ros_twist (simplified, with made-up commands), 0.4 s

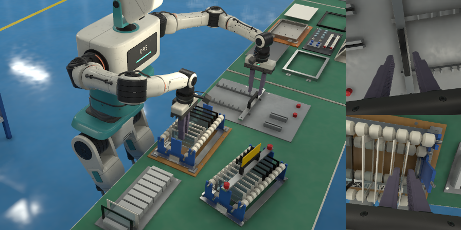R 365 -54 98, 0 0 -100, 0 -100 0, 15. L 487 414 89, 0 0 -100, -100 0 0, 37. Base. Camera 937 -1163 1116, -39 70 -60, 86 51 3

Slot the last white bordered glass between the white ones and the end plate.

right_twist: {linear: {x: 0.001, y: -0.034, z: 0.134}, angular: {x: 0.00, y: 0.00, z: 0.00}}
right_gripper: {position: 0.015}
left_twist: {linear: {x: 0.000, y: 0.000, z: 0.000}, angular: {x: 0.00, y: 0.00, z: 0.00}}
left_gripper: {position: 0.037}
cmd_vel: {linear: {x: 0.000, y: 0.000}, angular: {z: 0.000}}
